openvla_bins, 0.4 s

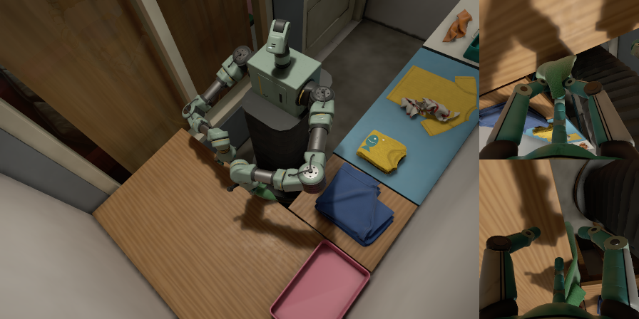R -48 15 1497, 16 44 88, 99 -12 -12, 67, tips 0 -42 147, 36 21 147, -36 21 147. L 67 122 1368, 28 32 91, -79 -46 40, 4, tips 0 10 147, 5 -11 143, -7 -3 147. Base. Camera 2204, -16 -45 -88

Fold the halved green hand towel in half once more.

128 128 128 128 128 128 121 128 128 128 128 128 128 128 128 128 113 152 135 124 124 116 52 128 128 128 128 128 128 128 128 128 128 128 128
